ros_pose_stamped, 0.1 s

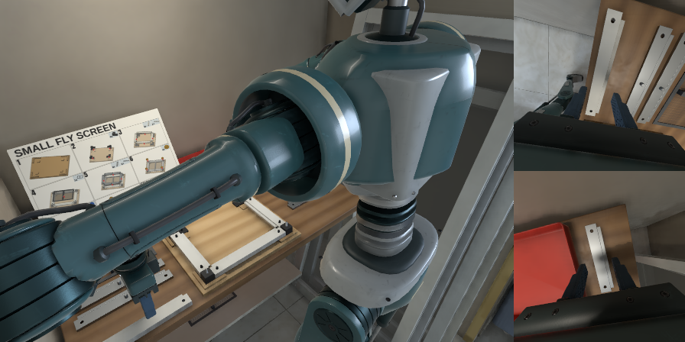R 644 -281 892, 26 -3 -97, -13 -99 0, 45. L 272 407 891, 0 1 -100, 99 -12 0, 45. Base. Camera -208 524 1479, 61 -58 -54, -71 -71 -4
right_pose: {position: {x: 0.6438, y: -0.2806, z: 0.8918}, orientation: {x: 0.989, y: -0.066, z: 0.132, w: 0.007}}
right_gripper: {position: 0.0449}
left_pose: {position: {x: 0.2722, y: 0.4068, z: 0.8912}, orientation: {x: -0.750, y: -0.662, z: -0.001, w: 0.003}}
left_gripper: {position: 0.0450}
base: {forward: 0.0000, left: 0.0000, turn_left: 0.000}

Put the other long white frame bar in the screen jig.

right_pose: {position: {x: 0.6438, y: -0.2805, z: 0.8919}, orientation: {x: 0.989, y: -0.066, z: 0.132, w: 0.007}}
left_pose: {position: {x: 0.2722, y: 0.4067, z: 0.8842}, orientation: {x: -0.749, y: -0.662, z: -0.002, w: 0.004}}
